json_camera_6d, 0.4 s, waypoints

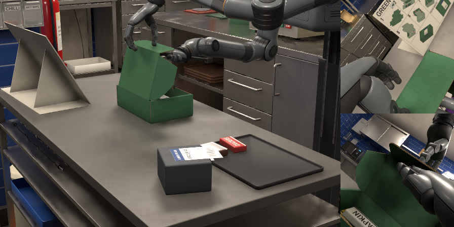R -31 -131 1888, -47 83 -31, -44 -52 -73, 26, tips 58 103 74, 33 142 97, 6 150 105, -22 144 97. L -85 -230 1818, 18 93 31, 97 -21 8, 49, tips 17 -16 124, 27 -81 125, 6 -81 125, -16 -81 121. Base. Camera 1404, -1 -95 -30
{"right": {"position": [-0.031, -0.131, 1.888], "rotation": [0.765, 0.203, -0.611, -0.443, -0.523, -0.728], "gripper": 0.026, "thumb": [0.058, 0.103, 0.074], "index": [0.033, 0.142, 0.097], "middle": [0.006, 0.150, 0.105], "ring": [-0.022, 0.144, 0.097]}, "left": {"position": [-0.085, -0.230, 1.818], "rotation": [-0.138, -0.291, 0.947, 0.974, -0.213, 0.077], "gripper": 0.049, "thumb": [0.017, -0.016, 0.124], "index": [0.027, -0.081, 0.125], "middle": [0.006, -0.081, 0.125], "ring": [-0.016, -0.081, 0.121]}, "base": [0.000, 0.000, 0.000]}

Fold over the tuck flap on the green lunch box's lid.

{"right": {"position": [-0.032, -0.129, 1.887], "rotation": [0.763, 0.196, -0.616, -0.454, -0.515, -0.727], "gripper": 0.027, "thumb": [0.058, 0.104, 0.074], "index": [0.033, 0.142, 0.097], "middle": [0.006, 0.155, 0.098], "ring": [-0.022, 0.144, 0.097]}, "left": {"position": [-0.084, -0.225, 1.818], "rotation": [-0.138, -0.287, 0.948, 0.974, -0.212, 0.078], "gripper": 0.057, "thumb": [0.017, -0.007, 0.124], "index": [0.027, -0.082, 0.125], "middle": [0.006, -0.081, 0.125], "ring": [-0.016, -0.081, 0.121]}, "base": [0.000, 0.000, 0.000]}
